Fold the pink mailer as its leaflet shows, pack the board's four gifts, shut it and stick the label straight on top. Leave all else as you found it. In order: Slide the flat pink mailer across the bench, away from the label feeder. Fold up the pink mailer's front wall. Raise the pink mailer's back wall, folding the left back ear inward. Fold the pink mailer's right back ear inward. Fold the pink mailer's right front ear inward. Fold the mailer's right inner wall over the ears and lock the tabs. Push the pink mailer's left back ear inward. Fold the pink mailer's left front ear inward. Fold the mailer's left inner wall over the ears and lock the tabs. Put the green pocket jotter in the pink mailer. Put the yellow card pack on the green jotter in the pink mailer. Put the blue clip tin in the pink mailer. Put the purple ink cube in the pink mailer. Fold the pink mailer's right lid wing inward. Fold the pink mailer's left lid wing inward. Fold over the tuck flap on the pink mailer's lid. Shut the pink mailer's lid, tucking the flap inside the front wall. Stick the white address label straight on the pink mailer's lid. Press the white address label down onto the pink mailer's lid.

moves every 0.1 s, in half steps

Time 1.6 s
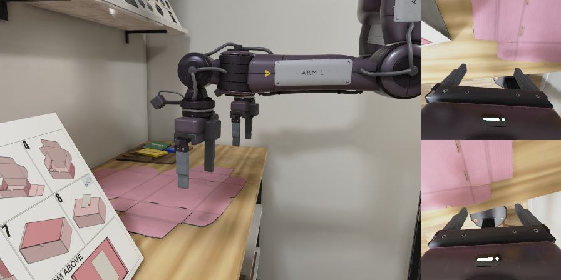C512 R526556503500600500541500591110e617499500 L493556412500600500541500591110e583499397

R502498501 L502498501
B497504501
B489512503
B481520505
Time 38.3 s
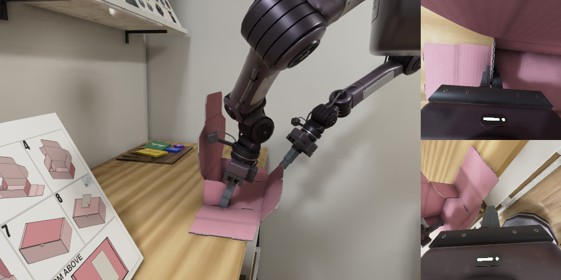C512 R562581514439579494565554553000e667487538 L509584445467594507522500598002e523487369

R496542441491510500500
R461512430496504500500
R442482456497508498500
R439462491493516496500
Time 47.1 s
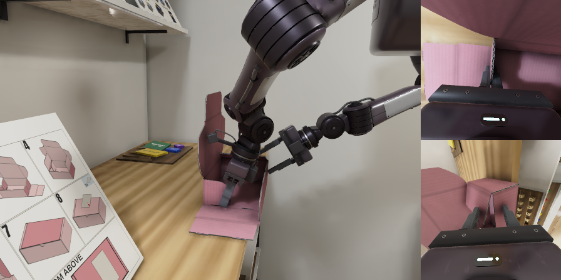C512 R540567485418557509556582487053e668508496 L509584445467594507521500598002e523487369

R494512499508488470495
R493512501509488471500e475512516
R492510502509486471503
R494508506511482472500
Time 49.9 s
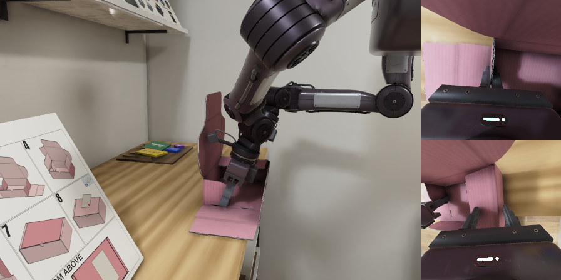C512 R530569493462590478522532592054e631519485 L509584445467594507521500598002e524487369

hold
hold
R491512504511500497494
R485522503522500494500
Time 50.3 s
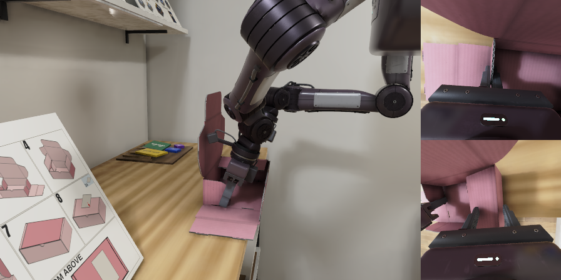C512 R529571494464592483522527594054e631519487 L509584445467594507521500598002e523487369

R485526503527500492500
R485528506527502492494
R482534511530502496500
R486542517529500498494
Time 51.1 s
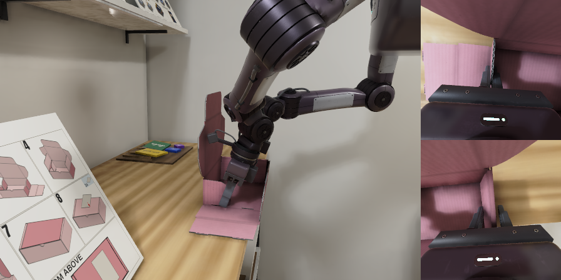C512 R526579497467594507523501597028e630516512 L509584445467594507521500598002e523487369

R499494506
R499494506502500501494
R499492506
R500492509501502498494
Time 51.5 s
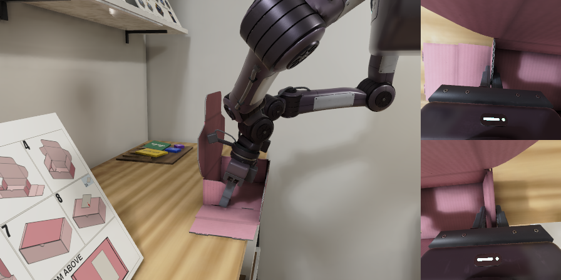C512 R526578497467594507523501597020e630516512 L509584445467594508521499598002e523487369

R500494509
R499494506500500500494
R499494506502500501500
R498496503503500499494
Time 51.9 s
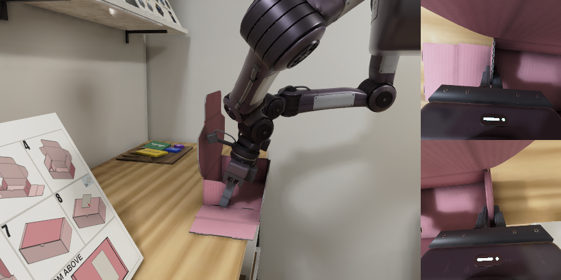C512 R526577498467594507524501597013e631517511 L509584445468594508521499598002e523486369

hold
R498498503502500501496
hold
R497496501500500500497
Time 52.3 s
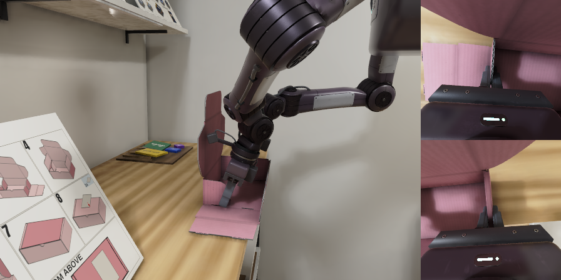C512 R526577498468594508523500597009e631516512 L509584445467594508521499598002e523487369

hold
hold
R493506501503500515500
R490514501506500531500
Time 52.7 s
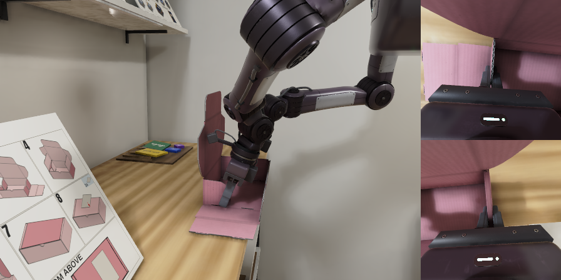C512 R526578499461592510523499597009e631515515 L509584445467594507521500598002e523487369

R488518500506502538500
R490524501507502536500
R495532502505500524500
R497538501503500506508
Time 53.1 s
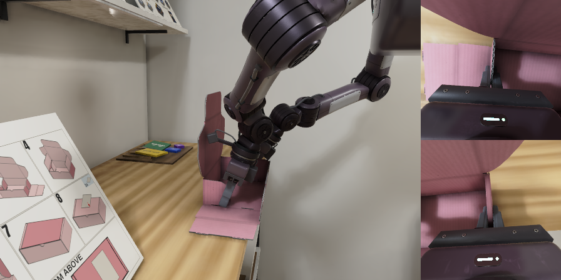C512 R524578499442581513523500597009e634510527 L509584445467594507521500598002e523487370

R500544500
R500548500499502497500
R500552500
R497542501
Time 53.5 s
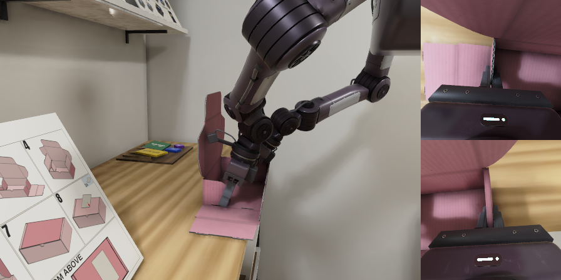C512 R524581499443581513523500597010e633510526 L509584445467594507521500598002e523487370

R497540501
hold
hold
R497536501501500503490 L505516496
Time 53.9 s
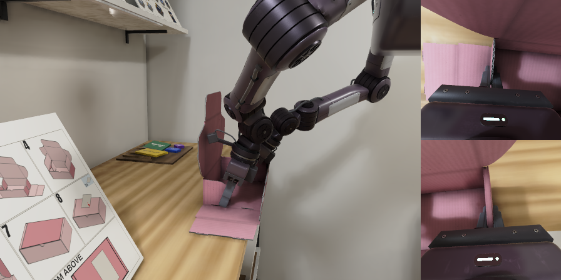C512 R524582499444582513523500597010e633510526 L509584445467594507521500598002e523487370

R499536502 L505500498499504497522
L506496501499504497500
R501534503 L506490501
L515464502e494488494
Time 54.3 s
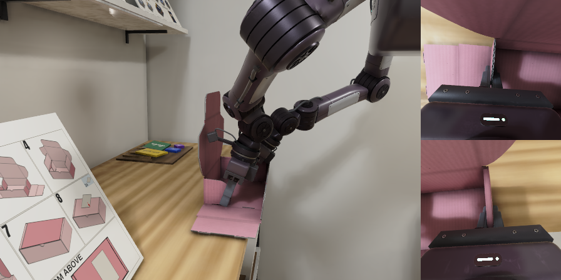C512 R524582499444582511522501598009e634510526 L510583444468595506522501598005e524487369

L525432500e492482486
L527418497e494484485
L521426491503500499475
L503452465512500502500
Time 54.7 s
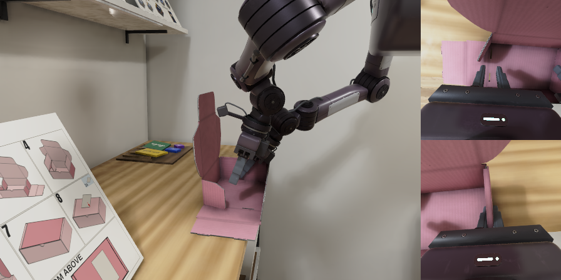C512 R524582499444582513522500597009e634510526 L515566443468594510523498597024e522483366

L485480441523498504500
L468508434530498503500e552450366
L452524446532498504500e556460392
L444536464533498507500
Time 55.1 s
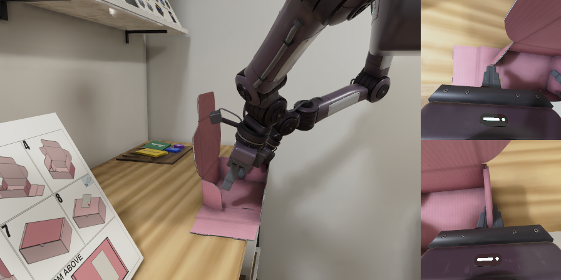C512 R524582499444582513523500597009e634510526 L508568430465589529521478595000e531474341

L443542487532498509500
R503534504 L450546516532498509500
L464546540527498508500
L501530547509498508500
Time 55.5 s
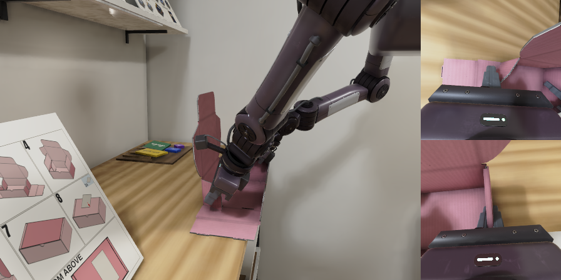C512 R524582499444582513523500597009e634510526 L499578434460580545522460589000e535477339

L537512544491498509500
L546502544479498513500
L536502546473498515500e485538556
L520502555472498517500e481540572
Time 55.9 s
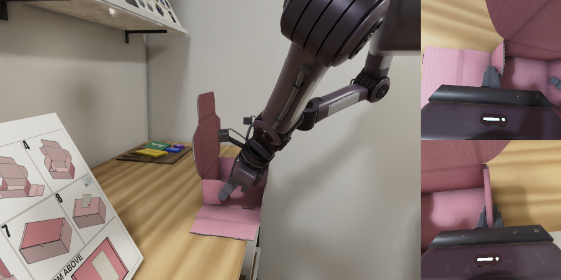C512 R524582499444582513523500597009e634510526 L508578444451581532523477595000e533485348

L503502564475498516500e483542580
L483500566485498515500
L468500562494498515500
L476500539
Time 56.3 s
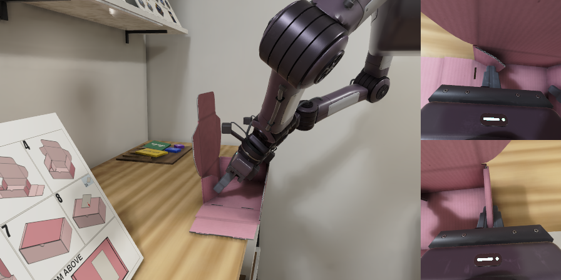C512 R524582499444582513523500597009e634510526 L504578457442578523524489597000e530492364

hold
L497500501
L498502499500500500500
hold
